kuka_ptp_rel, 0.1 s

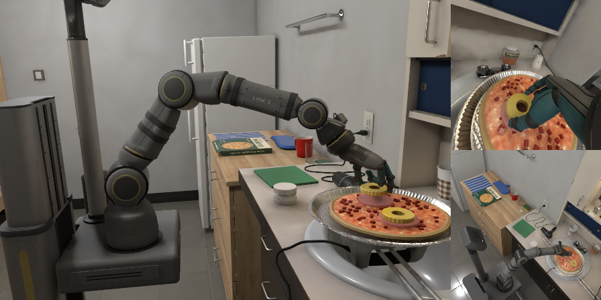R joints -4 27 -26 82 10 31 41, 626 -156 201, 35 25 -90, 57 -82 -1, 37, tips 12 5 105, 13 73 105, 5 37 58. Torso joints 477. Base. Camera 214 -921 493, 10 97 -24, 99 -11 -3

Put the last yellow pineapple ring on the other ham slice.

PTP_REL {A1 -0.02, A2 -0.04, A3 0.02, A4 0.22, A5 0.00, A6 -0.19, A7 -0.02}
GRIP(21.8)
